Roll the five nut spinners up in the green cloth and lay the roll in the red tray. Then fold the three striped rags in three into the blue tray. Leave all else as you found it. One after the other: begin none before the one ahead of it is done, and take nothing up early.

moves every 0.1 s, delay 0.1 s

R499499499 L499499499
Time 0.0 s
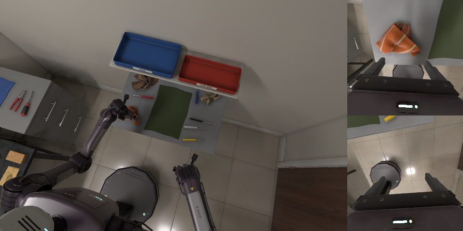C574 R518770250500600500594500466110e532675182 L426798337500600500594500466110e378757263

L499498500
L499495503503502500500
L500490508506505500500
L502484513510509501500
L505477518514513502500
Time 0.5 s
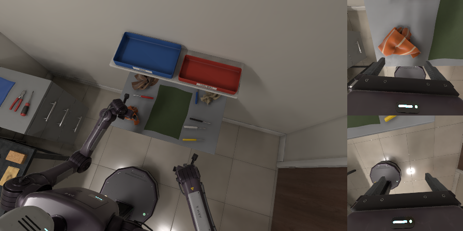C574 R518770250500600500594500466110e532674182 L427795340499600506592503461110e377757264

L508471520517516502500
L511466519519519503500
L515462516521523504500
L520459512522526505500
L524460505523529506500
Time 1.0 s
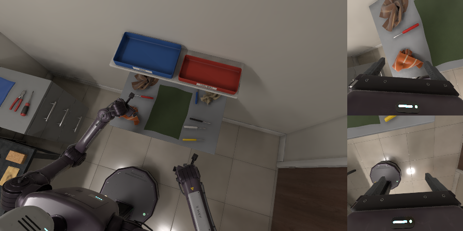C574 R518770250500600500594500466110e532675182 L434777350502591541571527435110e370755271

L529462498523531507500e482485525
L532468490521531506500e483481527
L534475483518530505500e483478527
L533483478515529504500e483475527
L529492475511528504500e483471528
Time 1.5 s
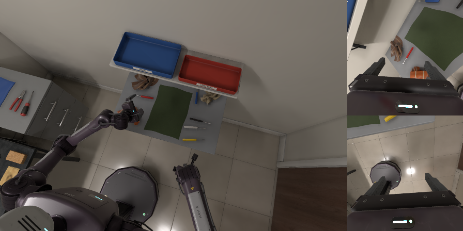C574 R518770250500600500594500466110e532675182 L452760346525571566524562425110e359747284

L521503473506526504500e484467527
L511512473502523504500e484464525
L499521475498520506500e483463523
L486528479494517508500e483462519
L472532482491514510500e482462515
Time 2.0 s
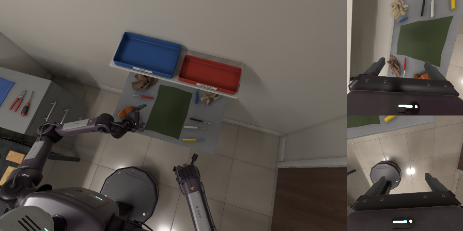C574 R518770250500600500594500466110e532675182 L458767332545570555484567428110e350729298

L459535485489510512500e482462512
L449535488488506513500e481463509
L442532491487502514500e482465506
L438528492486499514500e483469503
L436523492485496513500e483470501
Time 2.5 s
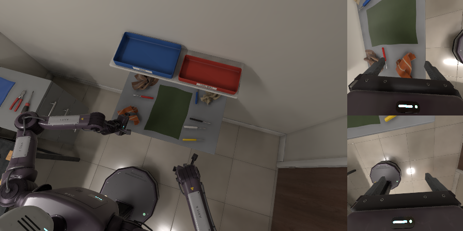C574 R518770250500600500594500466110e532675182 L433785325532589533461544419110e338709304

L437518491486494512500e484473499
L440513490487493511500e485479497
L445509490488493510500e487483496
Re499494504 L452506490489492509500e490483497
L460503490491493507500e493485497
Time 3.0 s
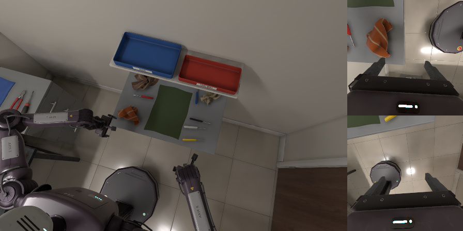C574 R518770250500600500594500466110e532674182 L400794320509599511465514407110e328695303

L468502490492494506500e493491497
Re501501501 L476500492494495504500e496493497
L484500495496496503500e497494499
L492500497
hold
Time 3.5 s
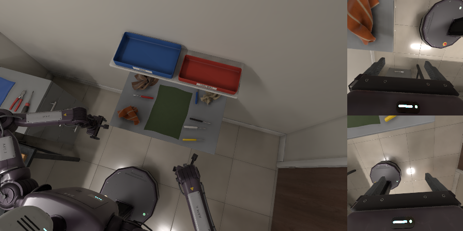C574 R518770250500600500594500466110e532675182 L387795316500600500474500404110e323690301

hold
hold
L499499499
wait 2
R500500497
R500501496500499500500
R501502495500498500500e500500498
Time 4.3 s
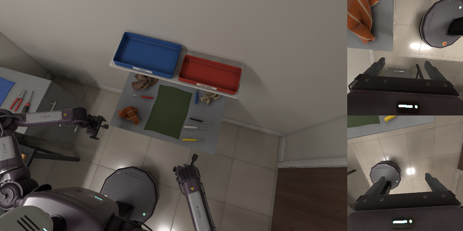C574 R518770249500600500594500466110e532675182 L386795316500600500474500404110e323690301

R502504493501498500500e499501496
R502505492501497500500e499502495
R501506491501496501500e499505495
R500508491501495501500e500508492
R498510491501494501500e500509493
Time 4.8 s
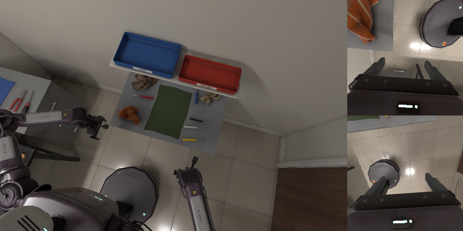C574 R519773246498600501596502472110e532678178 L386795316500600500474500404110e323690301

R496511490501493502500e499510494
R493513490501492502500e500513492
R489514492502491502500e500517493
R486515494502489503500e500521495
R483516496502487504500e501523495
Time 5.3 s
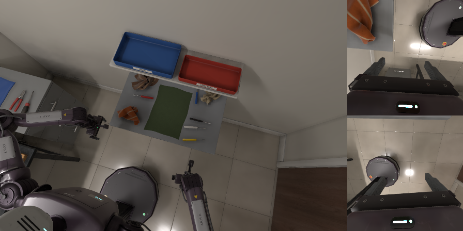C574 R515781242494600503599506487110e532684173 L386795316500600500474500404110e323690301

R479516498502486503500e502526499
R476516501502485503500
R473517501502483504500e502527505
R472515504504481503500e501521508
R469514506504479502500e502521512
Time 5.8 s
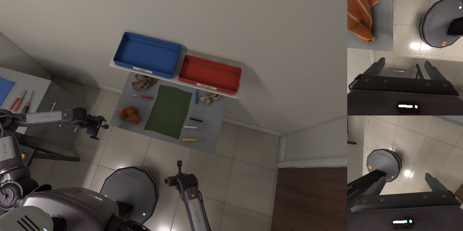C574 R503790243486599504598513517110e532696173 L387795316500600500474500404110e323690301

R468513505503478502500e502521516
R470511506503478501500e502518519
R472509505503477500500e502515520
R473508504504477500500e500513521
R476507503503477499500e501509523
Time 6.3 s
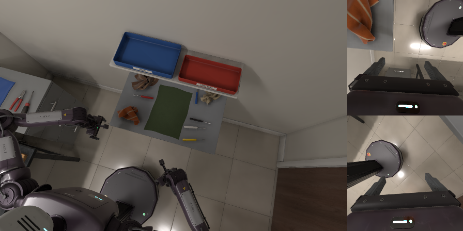C574 R487797246482598503581513557110e533705181 L386795316500600500474500404110e323690301

R480506502503477497500e502505523
R484505501503477497500e501501524
R487505500502478496500e501500524
R491504500502479495500e500500523
R494503499501481496500e500497521
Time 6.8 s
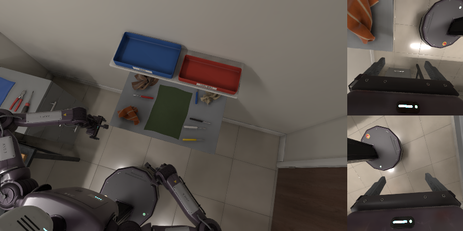C574 R478800248487599501549505587110e533707193 L386795316500600500474500404110e323690301

R498502498501482496500e500493519
R500502498501484495500
R501502498501486495500e499495516
R502501497500488496500
R504500498500490496500e500492512
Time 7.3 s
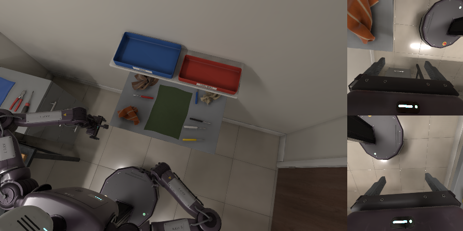C574 R478802247495600500520501598110e533705203 L386795316500600500474500404110e323690301

R503500498500492497500e499493511
R502500499500495497500
R501500499500497498500
hold
hold
